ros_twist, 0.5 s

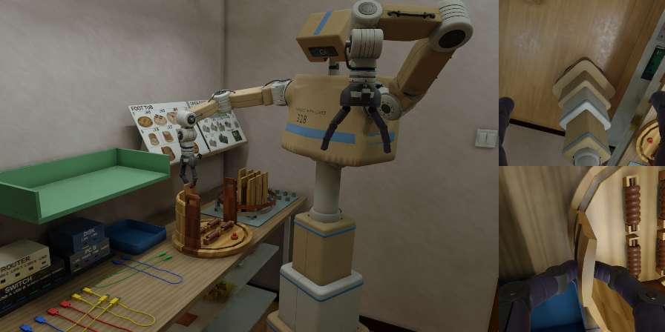R 367 -514 227, -1 3 -100, -31 95 3, 7, tips 0 -9 145, 0 14 145. L 335 400 561, 0 0 -100, 77 -64 0, 126, tips 0 75 146, 0 -74 147. Base. Camera 1030 982 716, -54 -81 -24, -84 55 2

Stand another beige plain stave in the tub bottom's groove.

right_twist: {linear: {x: 0.003, y: 0.002, z: -0.044}, angular: {x: 0.00, y: 0.00, z: 0.00}}
right_gripper: {position: 0.000}
right_thumb: {thumb_x: 0.000, thumb_y: 0.001, thumb_z: 0.003}
right_index: {index_x: 0.000, index_y: 0.000, index_z: 0.000}
left_twist: {linear: {x: 0.000, y: 0.000, z: 0.000}, angular: {x: 0.00, y: 0.00, z: 0.00}}
left_gripper: {position: 0.126}
left_thumb: {thumb_x: 0.000, thumb_y: 0.000, thumb_z: 0.000}
left_index: {index_x: 0.000, index_y: 0.000, index_z: 0.000}
cmd_vel: {linear: {x: 0.000, y: 0.000}, angular: {z: 0.000}}
